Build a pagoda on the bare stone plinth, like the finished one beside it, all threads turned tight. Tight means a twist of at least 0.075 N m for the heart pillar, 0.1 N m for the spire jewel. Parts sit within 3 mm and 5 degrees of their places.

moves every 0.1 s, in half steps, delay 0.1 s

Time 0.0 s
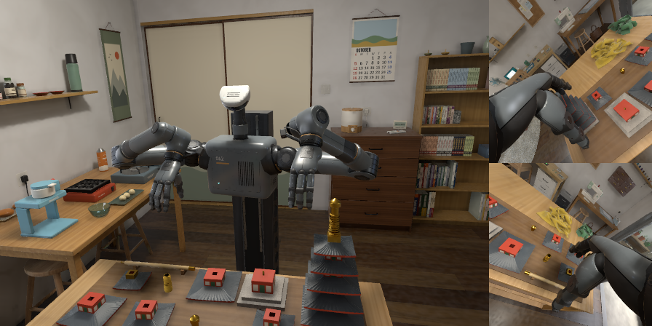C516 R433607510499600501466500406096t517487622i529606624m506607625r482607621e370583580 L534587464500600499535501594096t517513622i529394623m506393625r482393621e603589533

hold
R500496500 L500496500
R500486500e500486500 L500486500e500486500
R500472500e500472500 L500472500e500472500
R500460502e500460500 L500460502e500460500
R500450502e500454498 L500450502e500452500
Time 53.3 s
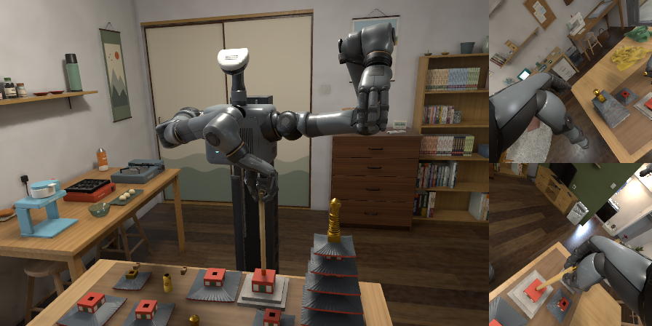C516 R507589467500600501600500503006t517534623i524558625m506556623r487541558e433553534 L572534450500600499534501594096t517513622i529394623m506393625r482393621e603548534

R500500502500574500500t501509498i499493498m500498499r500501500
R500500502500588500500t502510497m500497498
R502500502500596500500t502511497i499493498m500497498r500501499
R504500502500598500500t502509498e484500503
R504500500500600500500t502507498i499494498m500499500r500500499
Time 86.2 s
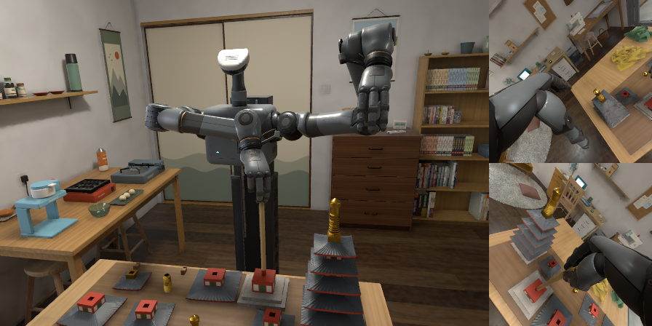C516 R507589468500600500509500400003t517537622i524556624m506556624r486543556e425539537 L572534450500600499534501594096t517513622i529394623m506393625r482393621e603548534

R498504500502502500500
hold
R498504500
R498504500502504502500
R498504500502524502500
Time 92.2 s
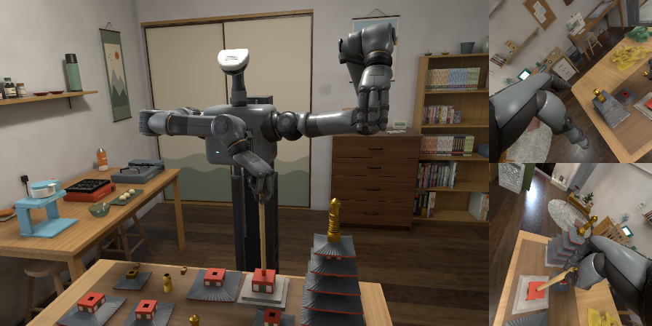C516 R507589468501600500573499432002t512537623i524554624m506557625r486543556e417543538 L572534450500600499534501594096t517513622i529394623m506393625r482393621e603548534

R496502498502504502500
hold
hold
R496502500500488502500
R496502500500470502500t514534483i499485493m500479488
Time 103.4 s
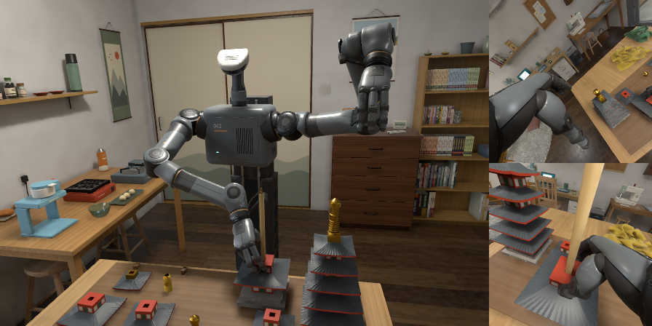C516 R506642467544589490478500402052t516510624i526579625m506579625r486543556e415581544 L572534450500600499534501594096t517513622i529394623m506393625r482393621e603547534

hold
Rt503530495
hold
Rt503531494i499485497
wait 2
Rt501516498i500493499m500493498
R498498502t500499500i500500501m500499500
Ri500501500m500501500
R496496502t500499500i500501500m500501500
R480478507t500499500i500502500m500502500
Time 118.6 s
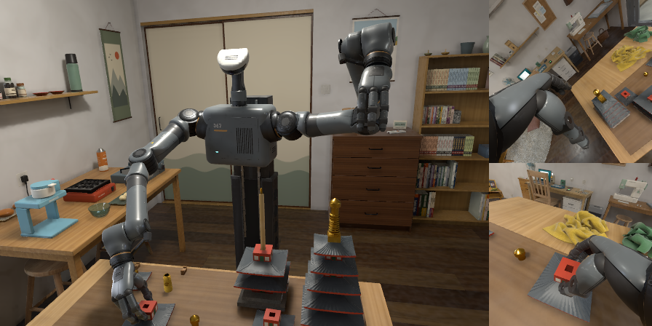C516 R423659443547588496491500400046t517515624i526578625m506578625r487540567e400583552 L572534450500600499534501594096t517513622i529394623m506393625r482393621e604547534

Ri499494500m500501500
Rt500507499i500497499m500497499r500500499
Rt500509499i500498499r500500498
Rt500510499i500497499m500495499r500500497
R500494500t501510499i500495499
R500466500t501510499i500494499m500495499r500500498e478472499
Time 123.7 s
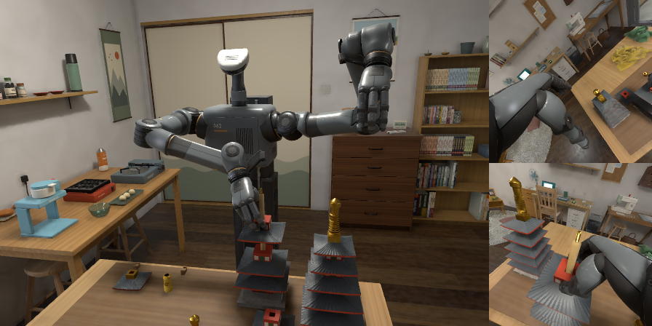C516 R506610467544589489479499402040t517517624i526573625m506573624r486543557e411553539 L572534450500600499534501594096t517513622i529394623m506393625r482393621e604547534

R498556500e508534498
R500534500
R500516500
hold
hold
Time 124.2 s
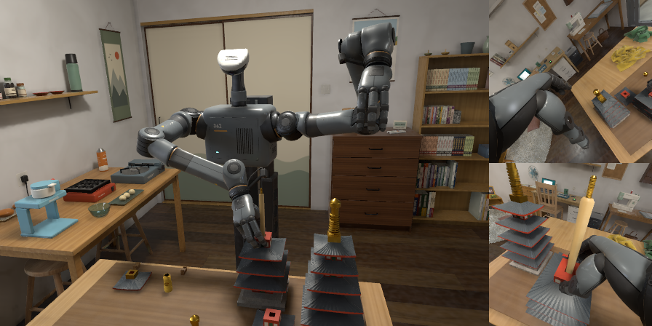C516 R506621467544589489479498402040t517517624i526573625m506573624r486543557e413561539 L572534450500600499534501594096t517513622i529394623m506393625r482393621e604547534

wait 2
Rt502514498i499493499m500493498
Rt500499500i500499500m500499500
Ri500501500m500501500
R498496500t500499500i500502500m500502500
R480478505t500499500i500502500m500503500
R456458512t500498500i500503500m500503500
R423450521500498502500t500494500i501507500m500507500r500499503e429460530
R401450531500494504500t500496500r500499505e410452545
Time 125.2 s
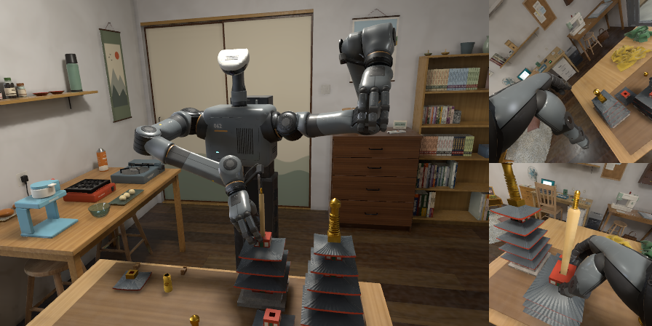C516 R502617468544589489478498402047t516513624i526576625m506577625r486543557e408558541 L572534450500600499534501594096t517513622i529394623m506393625r482393621e604547534

R395446540498486508500t500498500r500499505e408440561
R396442546498478512500r500499505
R400440551499472516500t500501500r500499504
R402438551499470518500r500499504
R402438553497470518500e447424596
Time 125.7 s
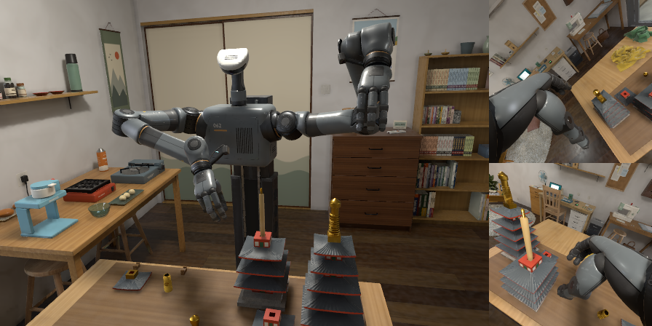C516 R475602479537593493493495400057t516510624i527583625m506583624r487541564e385543558 L572534450500600499534501594096t517513622i529394623m506393625r482393621e604547534

R402438553497472518500
R402438551499472518500
R402438551499470518500
R402436551499470518500
R402436551499472518500
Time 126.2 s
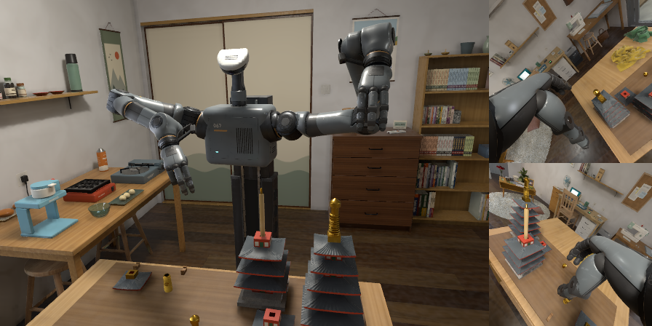C516 R448586493523597499520494402056t516510624i527583625m506583624r487540567e373527585 L572534450500600499534501594096t517513622i529394623m506393625r482393621e604547534

R402438551499472518500
R402438553499470518500
R402438553499470516500
R404440551499472516500
R421450541500476514500
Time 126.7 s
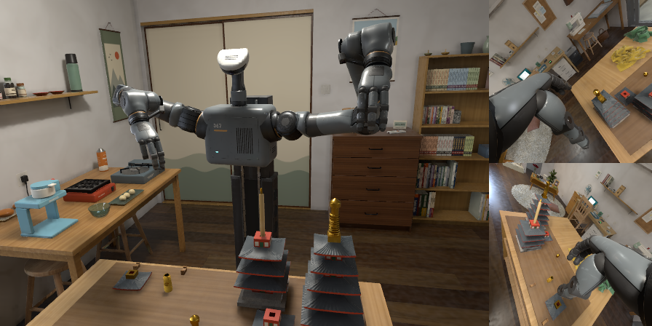C516 R422569508508600501546497411056t517510624i527583625m506583624r487540567e371525610 L572534450500600499534501594096t517513622i529394623m506393625r482393621e604547534

R443462528500482510500
R470478513500490506500
R490492504
hold
R500500500
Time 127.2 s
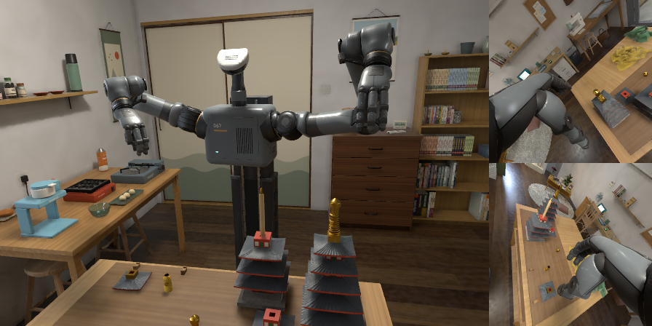C516 R409561514500600500557500418056t516510624i527583625m506583624r487540567e371525618 L572534450500600499534501594096t517513622i529394623m506393625r482393621e604547534

hold
B501500506
B502500516
B503500529
L504502498 B504500540
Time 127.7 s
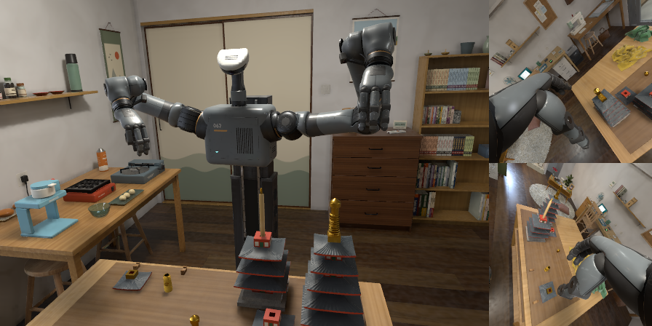C516 R410561513500600500559500419056t516510624i527583625m506583624r487540567e371525615 L574534451500600499533501594096t517513622i529394623m506393625r482393621e605547536

R504500498 L506502500 B506500550
R504500498 B507500558
L502500500 B508500565
B509501571
R502500500 L502500502 B509501576
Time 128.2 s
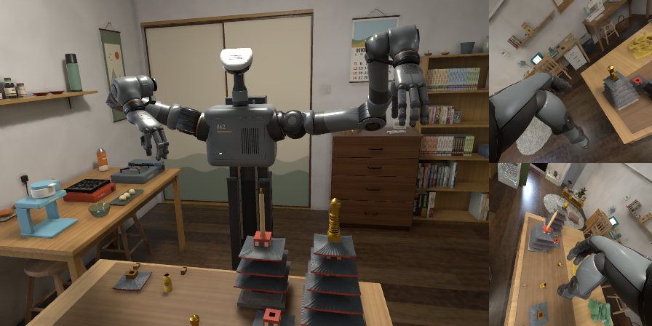C516 R430561495500600500573500432056t516510624i527583625m506583624r487540567e371525588 L602534466500600499514501599096t517513622i529394623m506393625r482393621e616547555

B509501579
R504498502500498500500 B509501580
R502498502 B510501579
B509501577
B509501572
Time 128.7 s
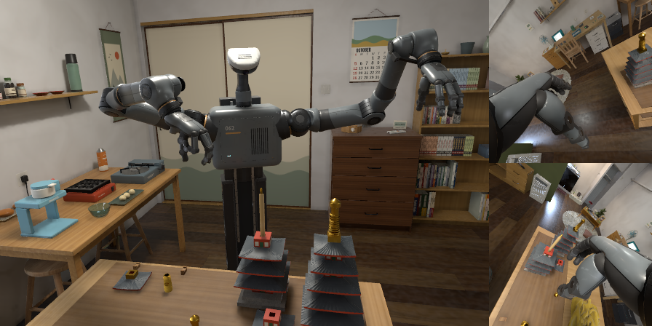C516 R461561477500600500589500454056t516510624i527583625m506583624r487540567e382525547 L636534494500600499488501599096t517513622i529394623m506393625r482393621e626548587

B508501567
B507501559
B506501551
R496500502 L498498500 B505500542
B504500532
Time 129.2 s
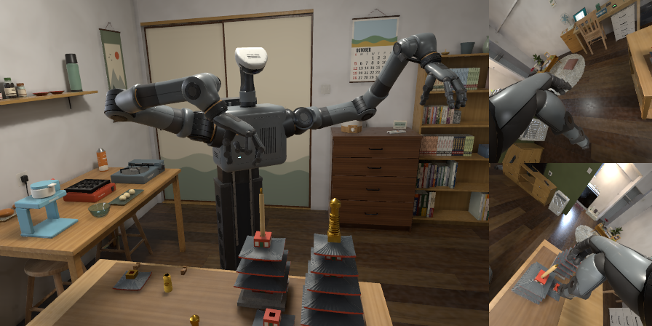C516 R498561468500600500598500479056t516510624i527583625m506583624r487540567e400525518 L661534531500600499462501592096t517513622i529394623m506393625r482393621e626548614

L496498498 B502500520
R496500498500502500500 L496498498 B501500509
L496498498
hold
hold
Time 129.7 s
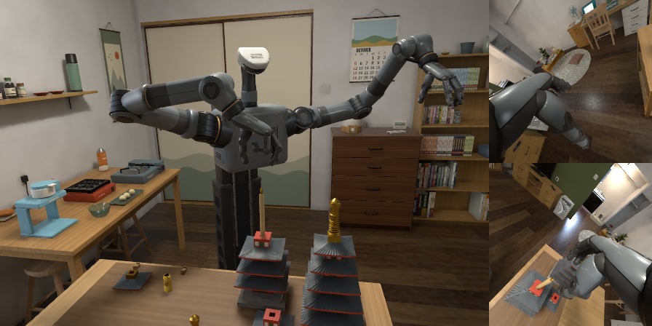C516 R506561467500600500599500485056t516510624i527583625m506583624r487540567e405525510 L665534541501600499455501589096t517513622i529394623m506393625r482393621e625547622

hold
hold
R502530486506502498500
R501564468512502498500
R502592452516502497500
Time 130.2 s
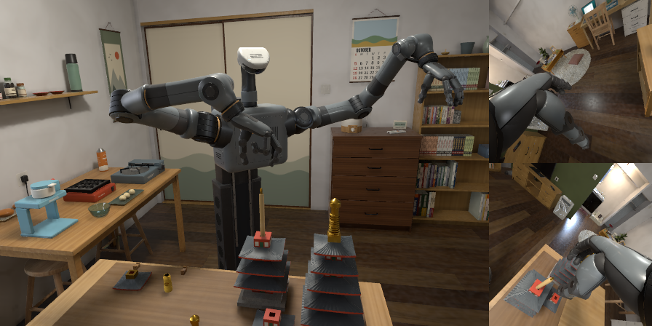C516 R506562466500600500599500485056t517510624i527583625m506583624r487540567e406526510 L665534541501600499456501590096t517513622i529394623m506393625r482393621e625547622

R504604444516504497500
R506612444518506497500
R506612446518506497500
R506612446518504495500e542528453
R504612444518504495500e548532452
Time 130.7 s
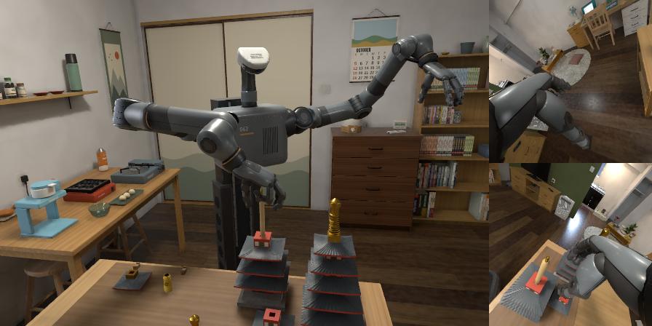C516 R507588454503599517598500481056t516510624i527583625m506583624r487540567e412531500 L665534541501600499456501590096t517513622i529394623m506393625r482393621e625547622

R504610442518506497500
R504612444518506497500
R506614446518504497500
R506612446518504497500
R506610446516504497500
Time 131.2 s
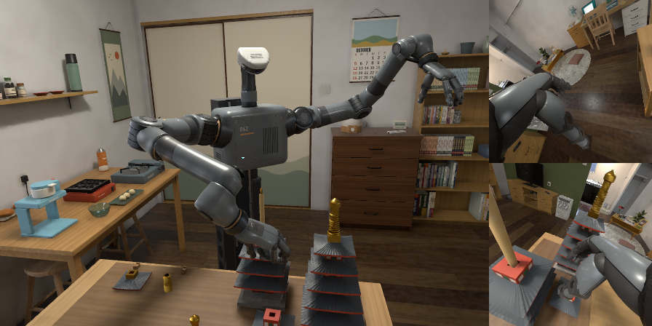C516 R508622438508593536597500477056t516510624i527583625m506583624r487540567e427546486 L665534541501600499455501590096t517513622i529394623m506393625r482393621e625547622

R504608450514504496500e579602481
R501592470510504496500e560592494
R498570490
R498536496
hold
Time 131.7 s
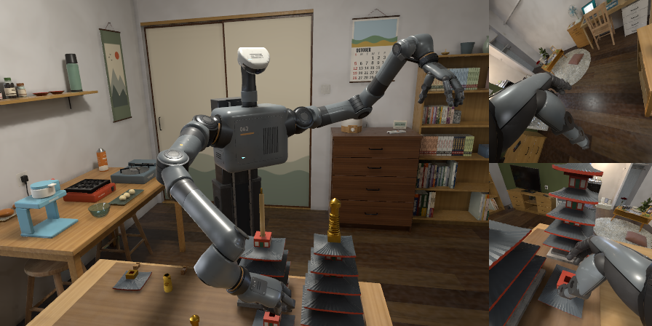C516 R509648429512588547597500475056t516510624i527583625m506583624r487540567e445569482 L665534541501600500455501590096t517513622i529394623m506393625r482393621e625547622

hold
R500498500
hold
hold
hold
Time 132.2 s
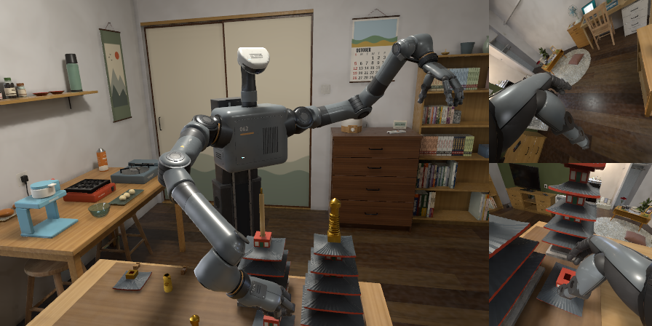C516 R509649429512588546597500474056t516510624i527583625m506583624r487540567e445570482 L665534541501600499456501590096t517513622i529394623m506393625r482393621e625547622

hold
hold
R504520500t500502500i500499500m500499500
R506540500498498500500t501511499i500495499m500495499r500500498
R506548502t500505500i500495500m500495500r500499500
R502540500t500507500i499491500m500491500r500500501
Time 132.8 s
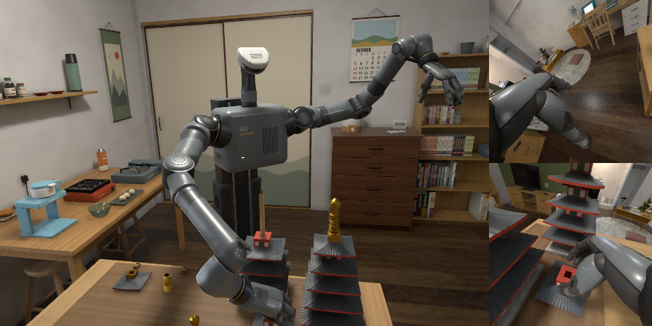C516 R510654429511588545597500475047t517516623i527579624m506580624r487540566e448573482 L665534541501600499455501590096t517513622i529394623m506393625r482393621e625547622

R500524500t500506500i499492500m500492500r500500501
Rt501514498m500495499r500501499
Rt502526493i499490498m500491497r500500497
Rt504536487i499484495m500486494
Rt504533488m500485494r500500497
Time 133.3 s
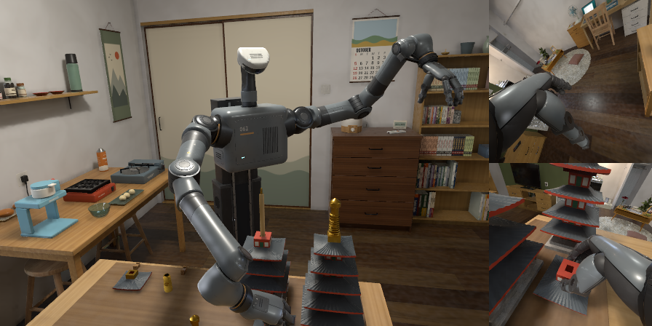C516 R510659429511588545597500475035t517523623i526573625m506574624r487540565e452577483 L665534541501600499455501590096t517513622i529394623m506393625r482393621e625547622

Rt504535487i498479495m500481494r500500497
Rr500500497
R500494500t504535487r500500497
R500468500i498480495r500500497
R500438500t505533488i499482495m500483494
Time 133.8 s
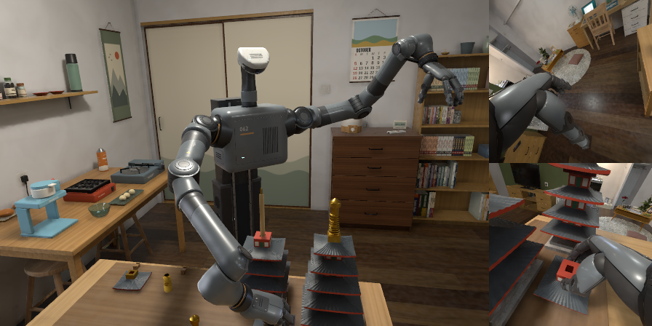C516 R510658429511588545597500475034t516523623i526573625m506573624r487540560e451576483 L665534541501600499455501590096t517513622i529394623m506393625r482393621e625547622

R500412506t504531489i499483495m500484494r500501498e450438492
R502396512t504529491i499484496m500485495r500501498
R501386518
R503382524t504528491m500486495r500501499
R505380526i499485496e456434510
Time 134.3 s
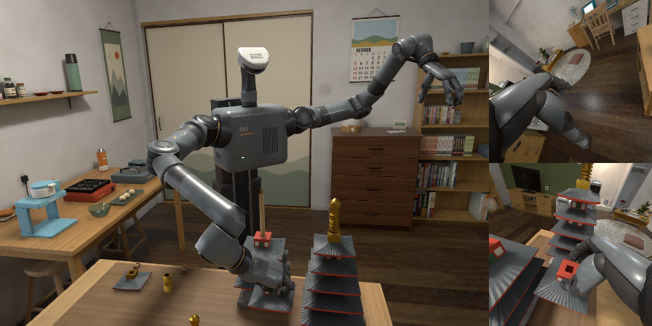C516 R511635431511589545597500475034t516522623i526573625m506573624r487541557e438561482 L665534541501600499455501590096t517513622i529394623m506393625r482393621e625547622

R505380526r500501499e466438511
R503380524e472442513
R503380524t504530490i499484496m500485495e475446515
R505380524
R505382526
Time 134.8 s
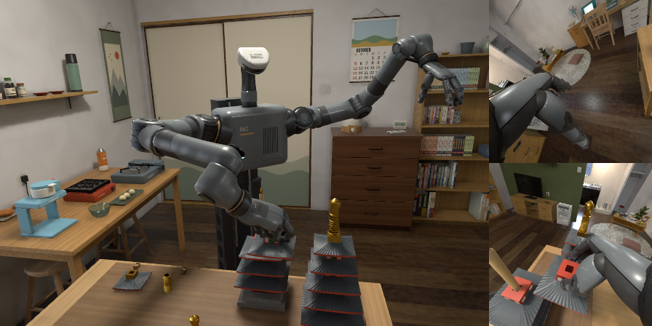C516 R512599438512589545597500475034t516522623i526573625m506573624r486543556e427544486 L665534541501600499455501590096t517513622i529394623m506393625r482393621e625547622

R505380524
R505380526
R501386536e487460518
R492398552502498502500e479460525
R479430579502496500500e457472539
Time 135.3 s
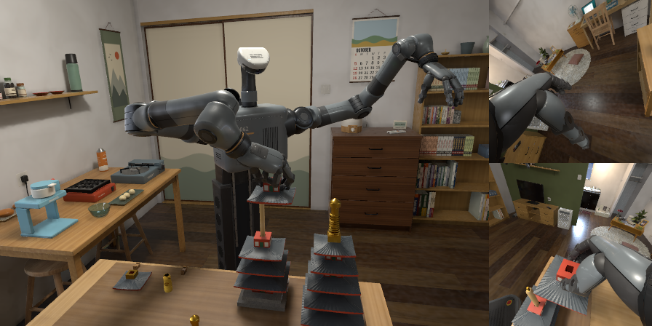C516 R513568447511589545597500475034t516522623i526573625m506573624r486543556e423534491 L665534541501600500455501590096t517513622i529394623m506393625r482393621e625547622

R469468597500494500500e440484550
R471500585500494500500
R478522559
R489538528
R500542506
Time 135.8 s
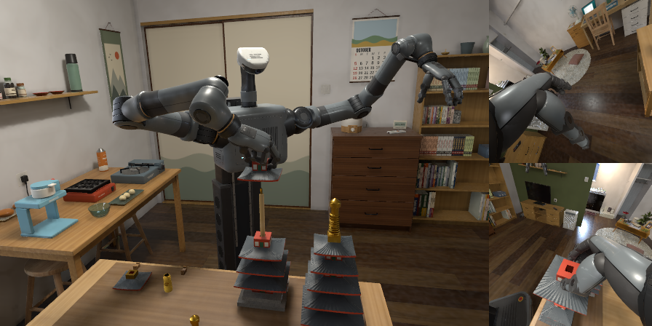C516 R507564467510589545598500478034t516522623i526573625m506573624r486543556e411530502 L664534541501600499456501590096t517513622i529394623m506393625r482393621e625547622

R502526498
hold
hold
hold
R500500500
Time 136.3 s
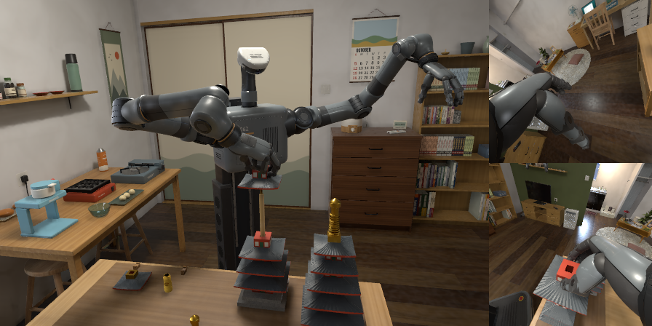C516 R507569467510588546598501479034t516522623i526573625m506573624r486543556e410531503 L665534541501600499456501590096t517513622i529394623m506393625r482393621e625547622

hold
hold
hold
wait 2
R500514500
R500530498502500498500
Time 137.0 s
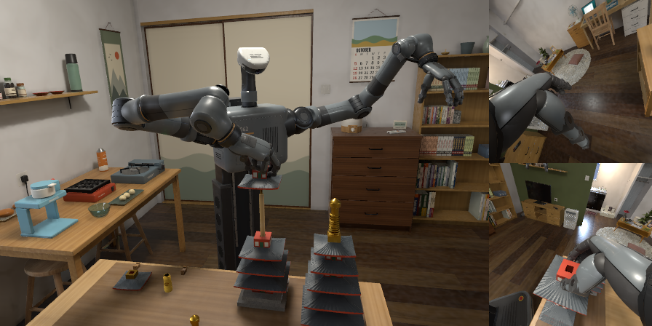C516 R507569467509588546598501479034t516522623i526573625m506573624r486543556e410531503 L665534541501600499455501590096t517513622i529394623m506393625r482393621e625547622

R500542500
R500550500
R500564500
R500578500
R500594500e504514490
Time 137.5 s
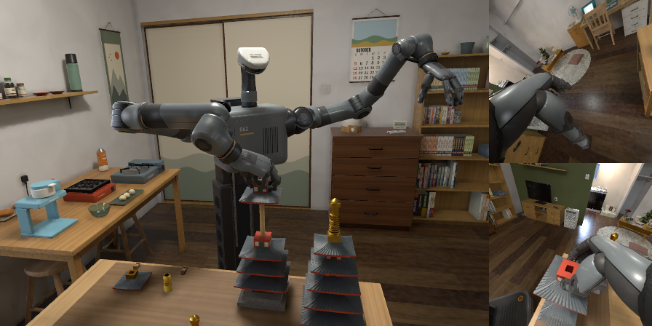C516 R507579467510588546598500479034t516522623i526573625m506573624r486543556e409533502 L665534541501600499456501590096t517513622i529394623m506393625r482393621e625547622

R500602500
R500592500
R500578500
R500552500
R500532500
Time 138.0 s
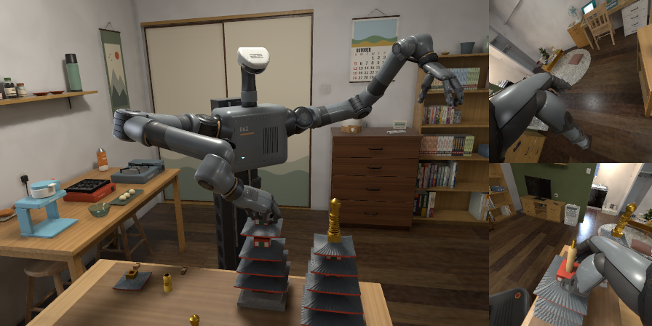C516 R507606467510588547598500479034t516522623i526573625m506573624r486543556e411539498 L665534541501600499456501590096t517513622i529394623m506393625r482393621e625547622

R500514500
hold
hold
hold
hold
Rt502516496i499491498m500492498
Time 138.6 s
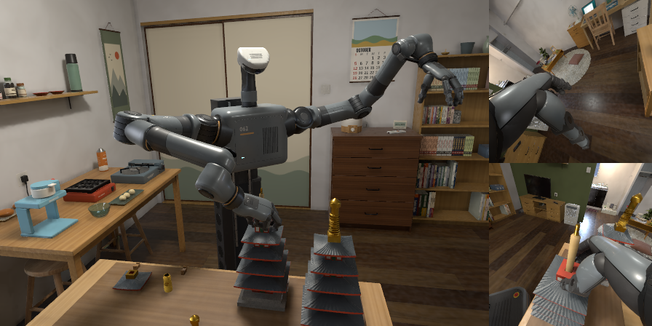C516 R507610467510588546598500479034t517522623i526573625m506573624r486543556e412540497 L665534541501600499456501590096t517513622i529394623m506393625r482393621e625547622

R500500502t499500500i500499500m500499500
Rt500499500i500501500m500501500
R498496498t500499500i500502500m500502500
R495478482t500499500i500502500m500502500
R489458460t500498500i500503500m500503500
R478450437498500500500t500492500i501507500m500507500r500499504
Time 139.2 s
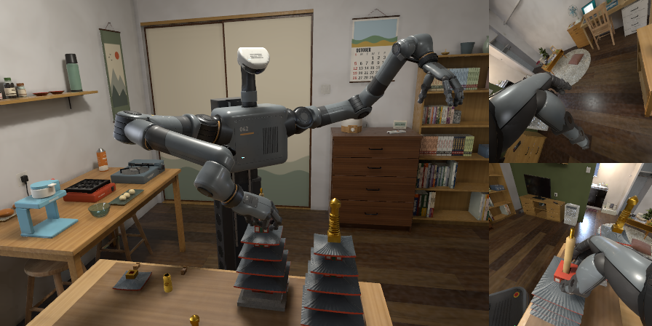C516 R506607464510588546598500479040t517519623i526575625m506575624r486543556e412540497 L665534541501600499455501590096t517513622i529394623m506393625r482393621e625547622

R466448431494498500500t500494500i500505500m500505500r500499505
R449434470486496502500i500502500m500502500r500500506
R435422520478496505500r500499506
R426418551472496505500
R426418561472496505500r500499503
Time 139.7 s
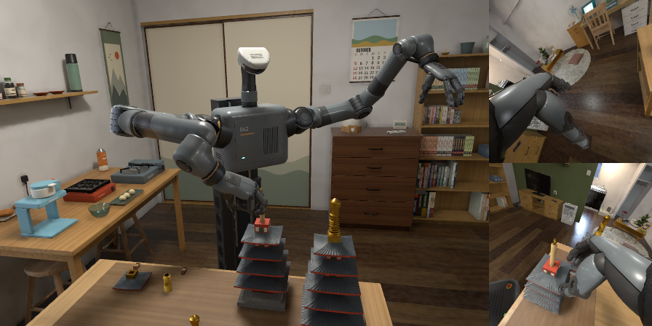C516 R494590457507593535598500481051t516513623i527580625m506580624r487541564e407535503 L665534540500600500456501590096t517513622i529394623m506393625r482393621e625547622

R428422560474496505500
R430424556474496505500t500501500r500500501
R430424554474494505500e460494607
R432424554474494505500
R444440546480496505500
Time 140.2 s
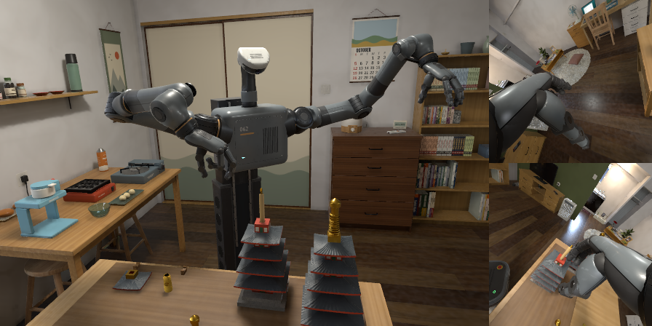C516 R474569472502600509599499485051t516513623i527580625m506580624r487541566e393528532 L665534541500600500456501590096t517513622i529394623m506393625r482393621e625547622

R461458533488498504500
R481478515494498502500
hold
hold
R500500498
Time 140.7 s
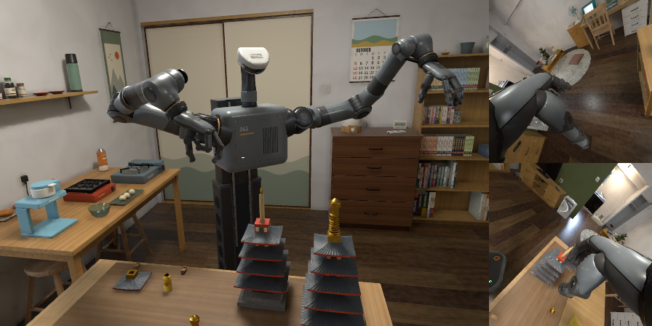C516 R467561477500600500599500487050t516514623i527580625m506580624r487541566e390530546 L665534541501600499455501590096t517513622i529394623m506393625r482393621e625547622

hold
hold
R498500502
hold
R500498500
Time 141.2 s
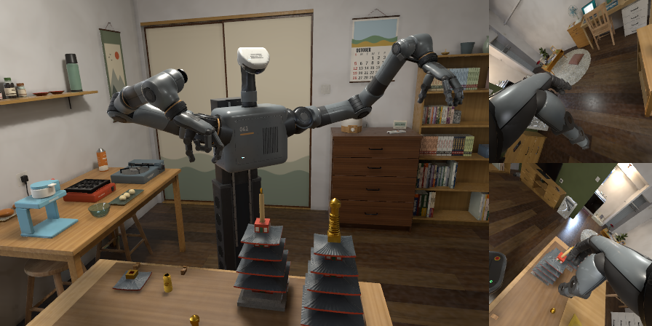C516 R467561477500600500599500487050t516514623i527580625m506580624r487541566e390530545 L665534541501600499455501590096t517513622i529394623m506393625r482393621e625547622

hold
hold
hold
B500500496
B499500486
B498500470
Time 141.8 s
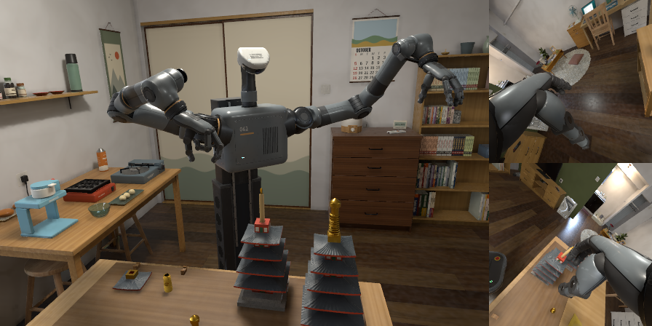C516 R467560478500600500599500486050t516514623i527580625m506580624r487541566e390530546 L664534540501600499456501590096t517513622i529394623m506393625r482393621e625547622

R496500500 L496500498 B497500454
L494498496 B496500442
R494502500 B495500434
B495500429
L500500500 B495500426
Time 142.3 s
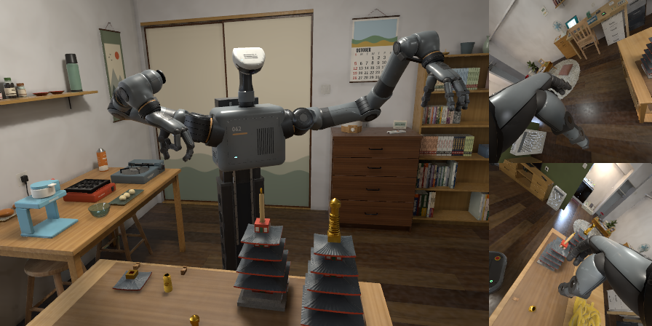C516 R443561488500600500595500467050t516514623i527580625m506580624r487541566e382530566 L649534510500600499474501597096t517513622i529394623m506393625r482393621e627547601

B495500428
B495500435
B496500444
L502500502 B497500456
L504500502 B498500470
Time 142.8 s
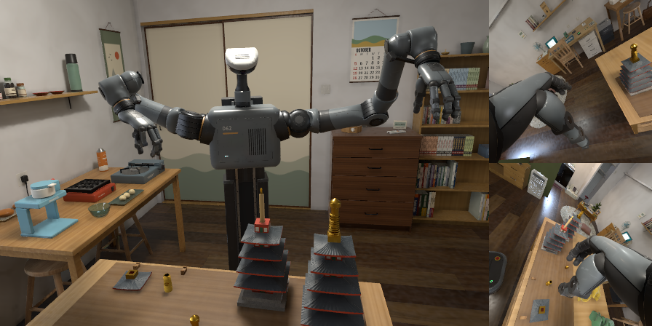C516 R418561506500600500584500446050t516514623i527580625m506580624r487541566e378530599 L623534478500600499498501600096t517513622i529394623m506393625r482393621e624547571

B498500486
R506498498 L506500502
hold
R502500500
hold
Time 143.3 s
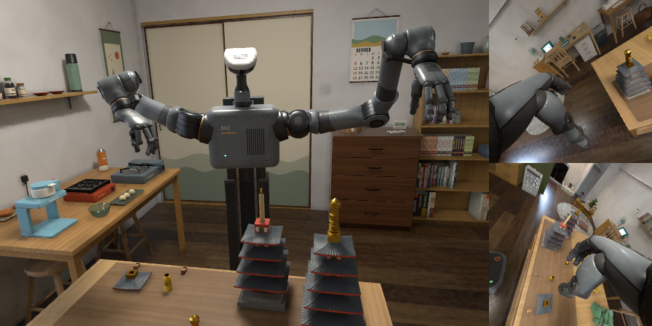C516 R415560510500600500582500442050t516514623i527580625m506580624r487541566e378530606 L619534474500600499502501600096t517513622i529394623m506393625r482393621e622547564

hold
L498500500
hold
hold
R494532490504494498500t500501500i500499500m500499500
R487566480508488496500t500503500
